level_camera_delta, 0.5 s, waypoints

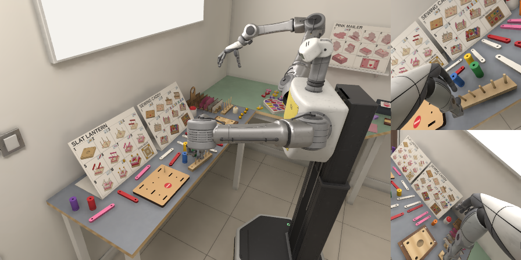R 220 503 1583, 0 100 0, -99 0 16, 104, tips 9 -10 133, 25 112 135, 7 113 135, -11 113 131. L 16 853 1109, 0 100 0, 86 0 -51, 6, tips 17 -34 122, 19 -67 123, 7 -47 80, -11 -43 71. Base. Camera 1720, 1 52 85, 100 -2 0

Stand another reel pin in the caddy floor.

R500500500500500500500 L500522500500500500499t500501500i501501500m500500500r500500500 B500500500
